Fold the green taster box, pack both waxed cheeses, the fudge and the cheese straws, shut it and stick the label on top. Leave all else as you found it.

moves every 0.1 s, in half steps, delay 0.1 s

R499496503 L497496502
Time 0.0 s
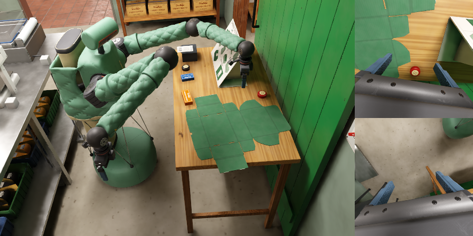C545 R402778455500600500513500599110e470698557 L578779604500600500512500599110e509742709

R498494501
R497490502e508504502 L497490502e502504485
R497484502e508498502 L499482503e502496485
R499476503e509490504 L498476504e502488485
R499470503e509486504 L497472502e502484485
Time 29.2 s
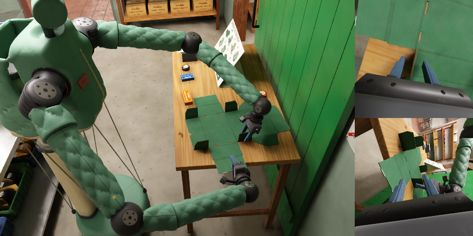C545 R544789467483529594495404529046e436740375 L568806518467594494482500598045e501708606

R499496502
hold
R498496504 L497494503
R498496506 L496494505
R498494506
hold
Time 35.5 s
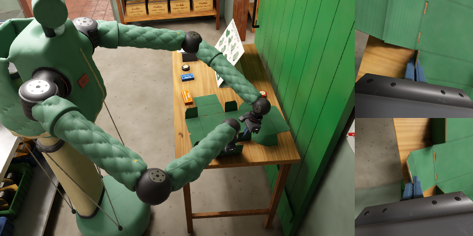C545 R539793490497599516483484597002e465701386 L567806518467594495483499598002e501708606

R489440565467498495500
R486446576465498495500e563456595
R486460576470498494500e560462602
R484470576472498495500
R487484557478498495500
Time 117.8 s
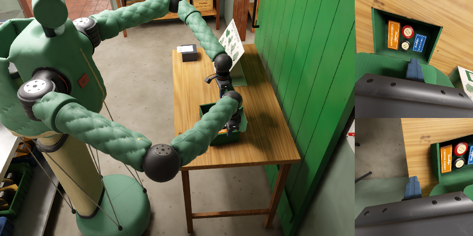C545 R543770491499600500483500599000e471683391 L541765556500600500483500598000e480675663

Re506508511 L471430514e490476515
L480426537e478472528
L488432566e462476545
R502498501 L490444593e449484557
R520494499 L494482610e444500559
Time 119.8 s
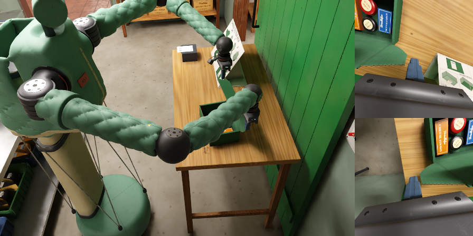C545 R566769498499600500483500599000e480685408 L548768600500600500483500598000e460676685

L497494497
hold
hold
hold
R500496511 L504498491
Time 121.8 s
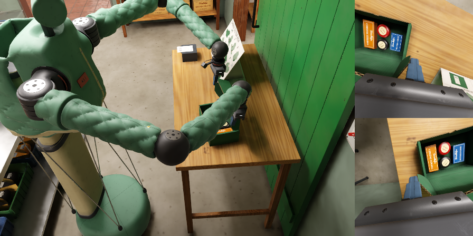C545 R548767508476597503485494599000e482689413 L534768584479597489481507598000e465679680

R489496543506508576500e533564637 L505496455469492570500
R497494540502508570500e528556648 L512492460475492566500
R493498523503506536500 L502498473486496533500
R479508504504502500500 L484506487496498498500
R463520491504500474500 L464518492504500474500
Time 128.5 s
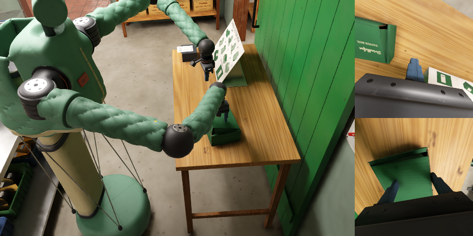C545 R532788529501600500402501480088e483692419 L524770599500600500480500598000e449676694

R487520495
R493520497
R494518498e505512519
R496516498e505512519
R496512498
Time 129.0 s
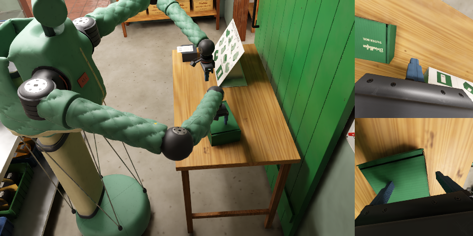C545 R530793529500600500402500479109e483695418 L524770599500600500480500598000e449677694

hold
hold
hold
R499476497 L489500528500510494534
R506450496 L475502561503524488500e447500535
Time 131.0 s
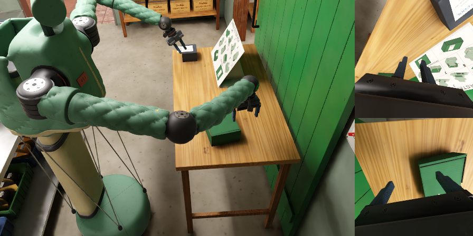C545 R568776524500600500402500479110e487688430 L490773690550583476580467551034e346677715

L460500587505536483500e459540490
L457498588506538481500
L458498593504540480500
L459512596505540476500
L461526596507542473500e501586487
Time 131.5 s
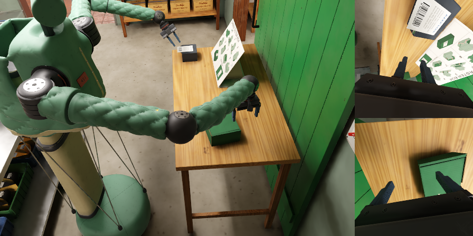C545 R568776524500600500402500479110e487688430 L479775716554574460584450520034e333691711

L475548578506534470500
L494570547506520470500e529578492
L504572523504510474500e531564493
L506552507503504482500
R497496497 L503530499
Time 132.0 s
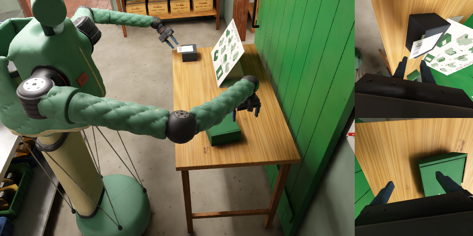C545 R568776524500600500402500479110e487688430 L477792729562562452572430503034e334711707

L499510497502500496500
hold
hold
L497496497
hold
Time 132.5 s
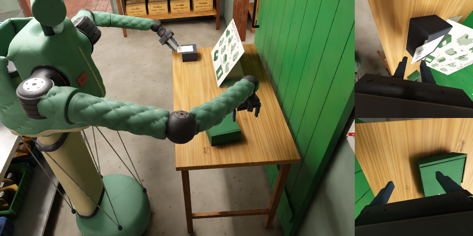C545 R568776524500600500402500479110e487688430 L478793729563561452570429503034e334713707

L501500498
L510510502
L521518502e544530503
L530512499e547536502
L532502500e546526504
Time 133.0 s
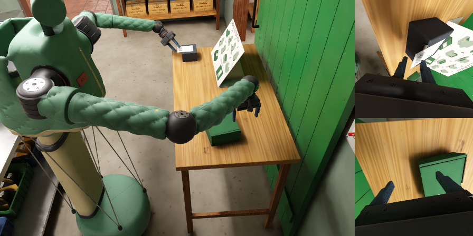C545 R568776524500600500402500479110e487689430 L482797729563561452570429503034e339717706

L522492498e538508507
L510486497e527500507
L501474498e517492507
L496466498500500500500e513492505
L497476497e516498504
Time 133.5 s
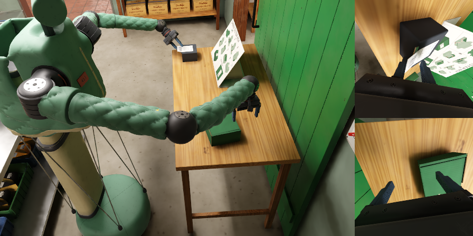C545 R568776524500600500402500479110e487688430 L486793730563561452571429502034e341716707

hold
hold
hold
R496496498500500500460 L496496498500500500466
R496496498500500500460
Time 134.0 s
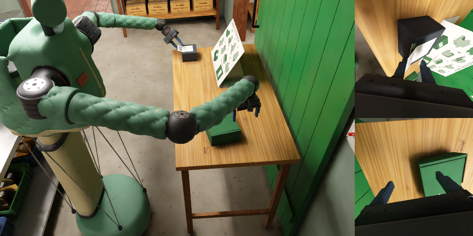C545 R568776524500600500402500479110e487689430 L486792729563561452571429502034e341716707

R497496497500500500460
R497496497501500498460
R496496498501500498460
R498498499500500500460
R498498499500500500460
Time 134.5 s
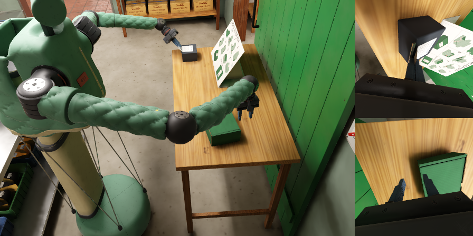C545 R568776524500600500402500479035e487688430 L486792729563561452571429502000e341716707

R499498497500500500472
R497496497
hold
L497490497
L494470498
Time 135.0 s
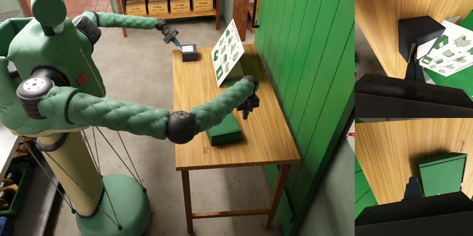C545 R568776524500600500402500479000e487689430 L486792729562562452571429502000e341716707

L490444494
L486410486
L490394466
L505410431
L520444402500498500500
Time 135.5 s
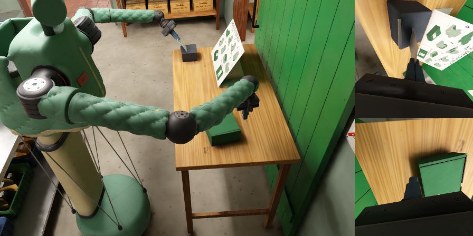C545 R567776524500600500402500479000e487688430 L485771722563562452571429502000e332708707

L532472385500496500500
L534490380
L535494376498498499500
L535494378498496499500
L533494377
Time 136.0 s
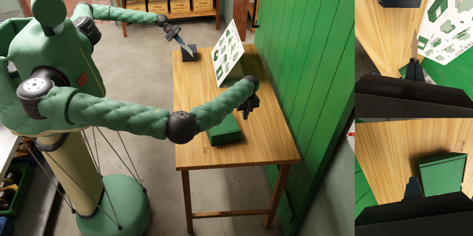C545 R568776524500600500402500479000e487689430 L494768690564561454571430505000e336700710

L533494377501498498500
L533494375500498500500
L532494379500496500500e592448524
L532496384e604450521
L531494387500498500500e608458516
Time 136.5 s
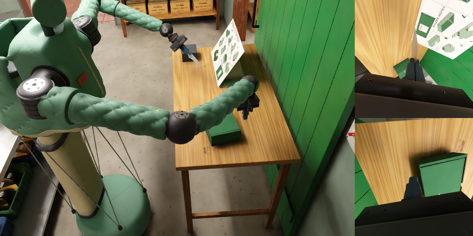C545 R568776524500600500402500479000e487689430 L504768658566561456570429507000e355686716

L528494395500498500500e604472510
L527494403500496500500e597486505
L526494400e599498501
L528492399e607498496
L528496399500496500500
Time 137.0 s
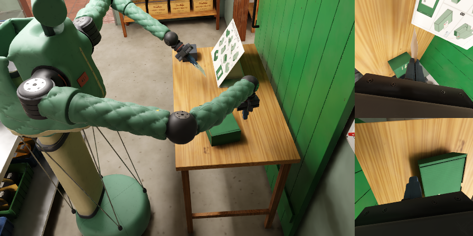C545 R568776524500600500402500479000e487688430 L512767631566562458571430508000e377684717

L528494399
L527496401
Re503508519 L528496395500498500500e655452470
L532494385500496500500
L533494377500496500500
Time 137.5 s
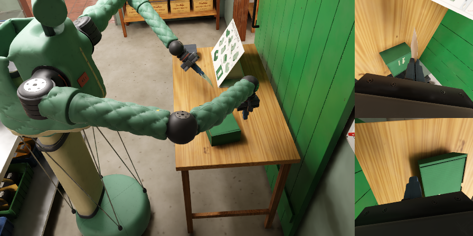C545 R568776524500600500402500479000e487688430 L521767602568562460570430510000e413674711

L535492378500496500500
L532494379500496500500e648494429
L532494379498496499500e643496420
L534494380e635500412
Re504510521 L534494380501498498500e629502406
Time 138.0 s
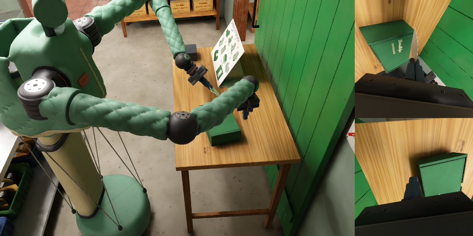C545 R568776524500600500402500479000e487688430 L530766573569561461570430513000e443672697

Re504510521 L533496377501496498500e623506399
R498494499 L535494378500496500500e615506393
Re502518520 L525504402e586512410
L515512437500498500500e559516435
L506514470
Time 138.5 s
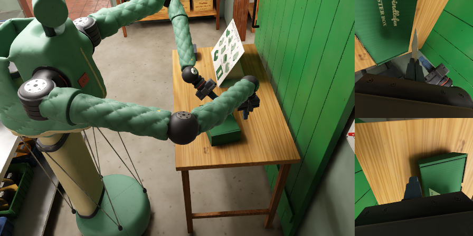C545 R568776524500600500402500479000e487688430 L539768542570562464570430514000e475674670

L499504491
L496498498
hold
hold
hold
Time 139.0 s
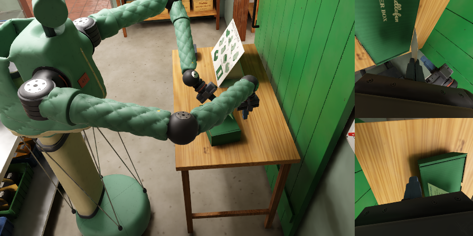C545 R568776524500600500402500479000e487688430 L540769541570561464569429515000e476675669

hold
R499496497 L499496497
R499496497
hold
hold
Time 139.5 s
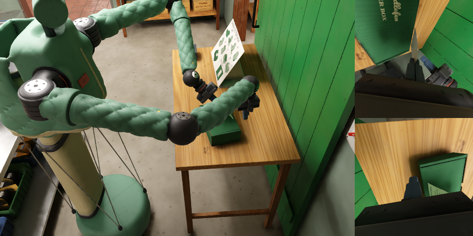C545 R568776524500600500402500479000e487688430 L540769541570561464569430515000e476675669

hold
R493496497 L490492498500502500500
R487498501500502500500 L484490498
R472506515 L490510498
R457514530 L494536498
R449520546 L480550496
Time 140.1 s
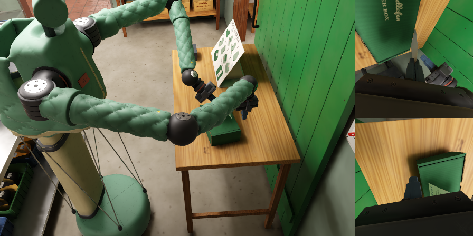C545 R564777526500600500402500480000e487689430 L538770541570561463570430514000e476677669

R446522554e506520539 L462548493e510540487
R446526553e505520541 L458546492e510538487
R450528549 L465542490e508538486
R460532540 L474538494e507532488
R472532527 L483532495
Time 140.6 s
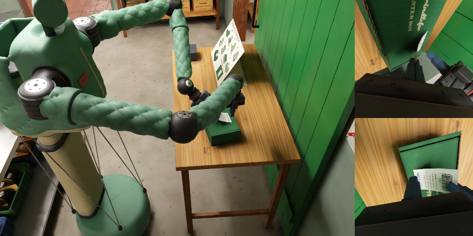C545 R551785540500600500402500480000e488693436 L531783539570561463570430514000e477687667

R481534514 L489528495
R490528503 L493518497
R494520498
R494514498 L496500498
hold
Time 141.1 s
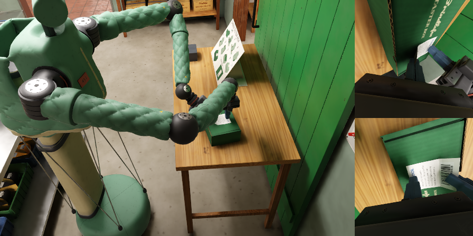C545 R548793543500600500402500480000e488697438 L529789539570561463570430514000e477690666

R496502498
hold
hold
hold
hold
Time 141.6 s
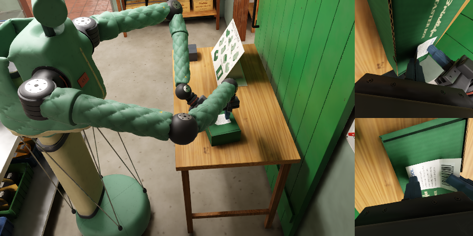C545 R548793543500600500402500480000e488698438 L529789539570561463570430514000e476691666

hold
hold
L498496499501500498518
hold
hold
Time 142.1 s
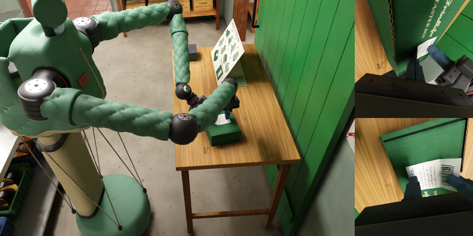C545 R548793543500600500402500480000e488698438 L529789539570561463569429514000e476691667

L496498498
hold
hold
L494496498
L488496497
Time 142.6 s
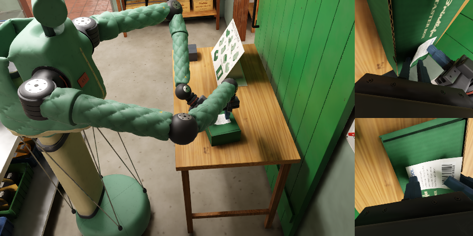C545 R548793543500600500402500480000e488698438 L529789539570561463569429514018e476691667

L476492495
L458488492
L448480494501502503500e498494504
L449470507500500506500e492478514
R496498498 L457464532497500512500e473460539
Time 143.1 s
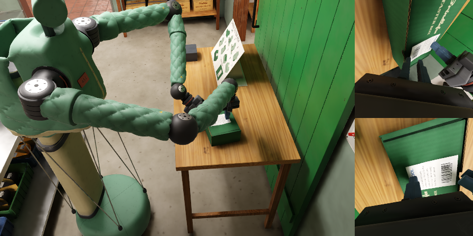C545 R548793543500600500402500480000e488698438 L520786538569562463570430513018e475689669

R492490499 L465466566496500520500
R474486496 L470466589496500526500e418450590
R450488490 L473464597495500528500e402462592
R447498487 L480466598495500528500e395472587
R464510488 L485468595494500530500e401470574
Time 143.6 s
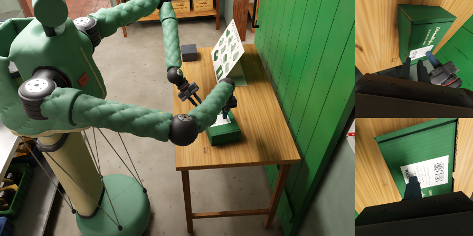C545 R541792542500600500402500480000e487696433 L512778559555574460583447516018e451679692

R483512495 L491470591494500530500e414466558
Re500518515 L497474592494500530500e424462544
R497500497 L499474586495500528500e434468534
R495490496 L499478571495500524500e443496529
R483484495e501496503 L497484550497500518500e462512519
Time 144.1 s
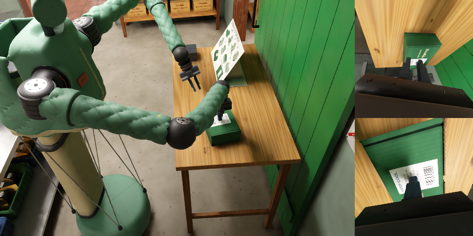C545 R538793541500600500402500480000e486697431 L510770584534583456594471519018e427672706

R459486490e499492491 L495490524
R447496487
R461510489 L496498494500500500500
R481516494
R493510497 L498498499
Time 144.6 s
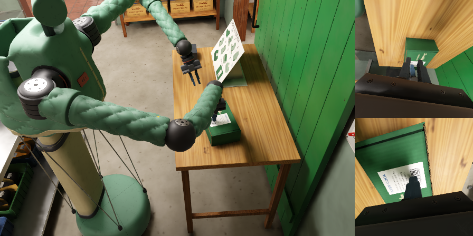C545 R529794539500600500402500480000e485696427 L510769589529584455596477519018e424673707

hold
hold
hold
hold
hold
R496480498500500500540 L497488497500500500540
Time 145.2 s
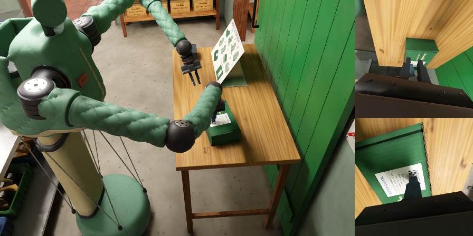C545 R529794539500600500402500480000e485696427 L510769589529584455596477519018e424673707

R499452493500500500540 L496480498500500500540
R505426467500500500540e499462476 L496484498502500501540
R512418438500500500540e493452454 L496492498502500501540
R518430414500500500540 L495494496500500500526
R522446399500500500528 L497496497
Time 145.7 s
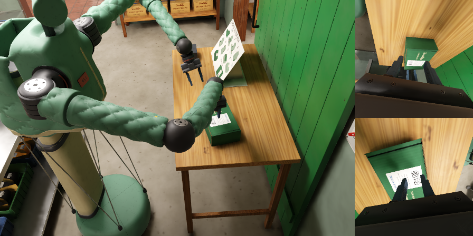C545 R531779530500600500402500480052e483686415 L510767589529585455596478519070e423674708

R525454391e474476431
R521460394e475478440
R523458397e472482441
R523458397e468484440
R518466414e475486455
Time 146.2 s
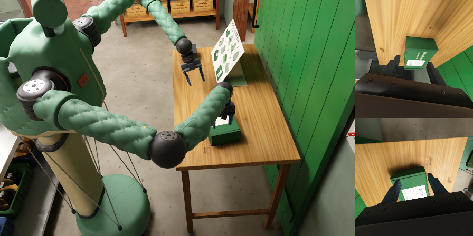C545 R538768502500600500402500480070e474678394 L510767589529584455596478519070e423673708

R514472434
R505484465
R501494487
hold
hold
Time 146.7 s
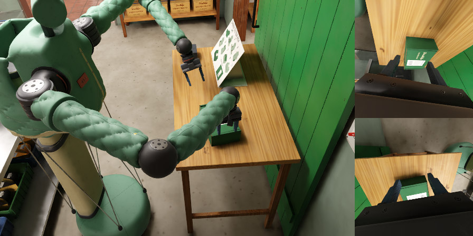C545 R541763490500600500402500480070e470676389 L510767589529584455596478519070e423673708

hold
hold
R494496498 L495494496
hold
L497496497
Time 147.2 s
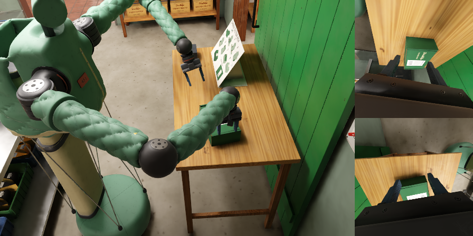C545 R540763490500600500402500480070e470676389 L510766589529584455596478519070e423673708

hold
hold
hold
hold
hold
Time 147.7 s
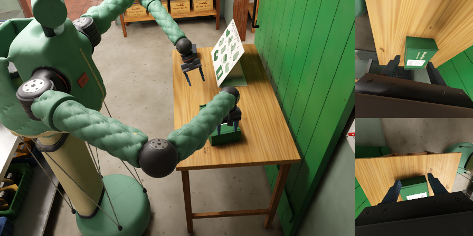C545 R540763490500600500402500480070e470676389 L510766589529584455596478519070e423673708

hold
hold
hold
hold
hold
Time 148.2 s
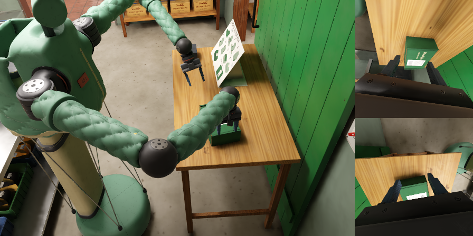C545 R540763490500600500402500480070e470676389 L510766589529584455596478519070e423673708

done
